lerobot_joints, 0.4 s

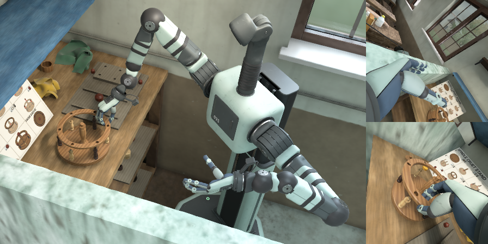R joints 147 31 -34 127 -29 20 -38, 432 -371 125, 12 13 -98, 99 -14 10, 17, tips 12 25 104, 19 54 105, 6 55 106, -8 36 46. L joints 151 103 64 141 36 1 33, 421 216 446, 34 -93 10, -92 -31 25, 81, tips 13 10 103, 18 -89 104, 3 -89 105, -11 -90 102. Torso joints 757. Base. Camera 1026 869 1553, -44 -54 -72, -83 55 9
{"right_j1.pos": 147.1, "right_j2.pos": 30.9, "right_j3.pos": -33.6, "right_j4.pos": 126.9, "right_j5.pos": -28.8, "right_j6.pos": 20.4, "right_j7.pos": -37.8, "right_grip.pos": 21, "right_thumb_x.pos": 12.2, "right_thumb_y.pos": 24.7, "right_thumb_z.pos": 104.4, "right_index_x.pos": 19.5, "right_index_y.pos": 54.3, "right_index_z.pos": 105.3, "right_middle_x.pos": 5.7, "right_middle_y.pos": 54.6, "right_middle_z.pos": 106.1, "right_ring_x.pos": -8.3, "right_ring_y.pos": 36.5, "right_ring_z.pos": 46.5, "left_j1.pos": 150.8, "left_j2.pos": 103.4, "left_j3.pos": 64.2, "left_j4.pos": 141.4, "left_j5.pos": 36.0, "left_j6.pos": 0.6, "left_j7.pos": 33.0, "left_grip.pos": 100, "left_thumb_x.pos": 12.6, "left_thumb_y.pos": 10.3, "left_thumb_z.pos": 103.3, "left_index_x.pos": 17.7, "left_index_y.pos": -89.0, "left_index_z.pos": 104.3, "left_middle_x.pos": 3.4, "left_middle_y.pos": -89.5, "left_middle_z.pos": 105.3, "left_ring_x.pos": -10.6, "left_ring_y.pos": -90.1, "left_ring_z.pos": 102.1, "t1.pos": 757.0, "forward.pos": 0.0, "left.pos": 0.0, "turn_left.pos": 0.0}

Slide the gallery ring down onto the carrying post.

{"right_j1.pos": 145.5, "right_j2.pos": 30.3, "right_j3.pos": -31.7, "right_j4.pos": 125.9, "right_j5.pos": -27.0, "right_j6.pos": 21.7, "right_j7.pos": -33.7, "right_grip.pos": 3, "right_thumb_x.pos": 13.5, "right_thumb_y.pos": 42.5, "right_thumb_z.pos": 98.7, "right_index_x.pos": 18.3, "right_index_y.pos": 44.5, "right_index_z.pos": 102.2, "right_middle_x.pos": 5.2, "right_middle_y.pos": 43.9, "right_middle_z.pos": 101.7, "right_ring_x.pos": -8.2, "right_ring_y.pos": 36.5, "right_ring_z.pos": 46.4, "left_j1.pos": 150.8, "left_j2.pos": 103.5, "left_j3.pos": 64.1, "left_j4.pos": 141.3, "left_j5.pos": 36.0, "left_j6.pos": 0.6, "left_j7.pos": 32.9, "left_grip.pos": 100, "left_thumb_x.pos": 12.6, "left_thumb_y.pos": 10.3, "left_thumb_z.pos": 103.3, "left_index_x.pos": 17.7, "left_index_y.pos": -89.0, "left_index_z.pos": 104.3, "left_middle_x.pos": 3.4, "left_middle_y.pos": -89.5, "left_middle_z.pos": 105.3, "left_ring_x.pos": -10.6, "left_ring_y.pos": -90.1, "left_ring_z.pos": 102.1, "t1.pos": 757.1, "forward.pos": -0.2, "left.pos": -0.1, "turn_left.pos": 0.0}
